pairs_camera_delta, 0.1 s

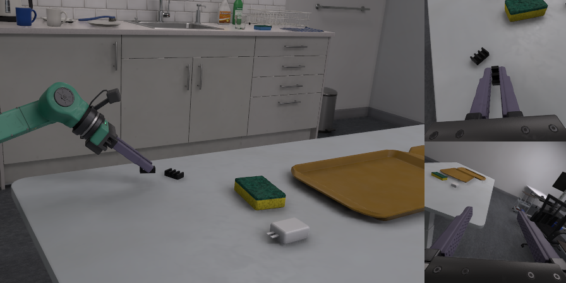R -272 93 216, 84 -4 53, 53 -2 -85, 80. L -145 51 1073, 73 58 36, 23 30 -93, 13. Camera 426, 6 -95 -30

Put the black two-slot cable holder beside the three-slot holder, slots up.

R: position x=+0 y=+0 z=+0 | L: position x=-1 y=+15 z=+20 rotation rx=+0.6 ry=-3.0 rz=-0.6 grip=-13
